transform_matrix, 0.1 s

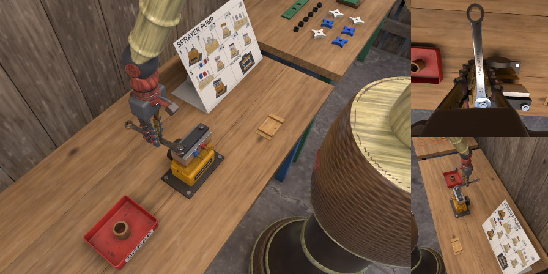R 659 24 185, 1 2 -100, -24 -97 -2, 17. Camera 355 503 902, 18 -58 -80, -96 -29 0
matrix: 0.970 -0.243 0.010 0.659 -0.244 -0.970 0.015 0.024 0.006 -0.017 -1.000 0.185; gripper: 0.017

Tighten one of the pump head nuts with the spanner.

matrix: 0.967 -0.256 0.005 0.656 -0.256 -0.967 -0.005 0.016 0.006 0.004 -1.000 0.185; gripper: 0.000
